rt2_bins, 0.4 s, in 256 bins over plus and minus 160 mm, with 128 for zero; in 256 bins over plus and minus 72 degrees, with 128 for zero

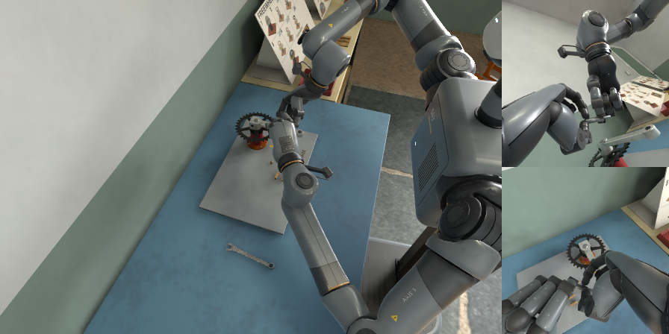R 475 -80 1003, 11 67 -74, 54 -67 -52, 0, tips 17 34 108, 25 55 109, 6 44 69, -13 41 61. L 499 -63 1018, 42 -74 -52, -24 46 -86, 0, tips 17 -36 107, 25 -54 109, 6 -44 65, -13 -41 58. Camera 403 590 1682, 16 -59 -79, -97 -23 -3

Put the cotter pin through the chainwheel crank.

0 128 128 128 128 128 128 235 128 124 128 129 133 128 128 128 131 128 127 133 128 128 128 128 128 128 255 128 128 128 128 128 128 128 127 128 128 127 128
